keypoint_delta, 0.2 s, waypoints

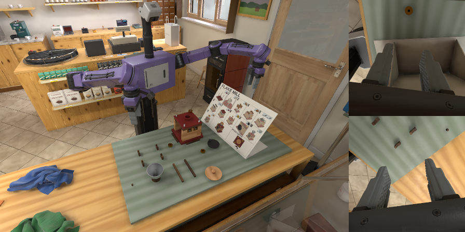R -179 491 658, 0 100 0, -10 0 -99, 54. L 497 520 1045, -1 100 0, 28 1 -96, 42. Base. Camera 816, 0 59 81, 100 1 0

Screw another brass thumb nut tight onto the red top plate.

R501500500499500500499500500 L517569503515500506487501494 B500500500
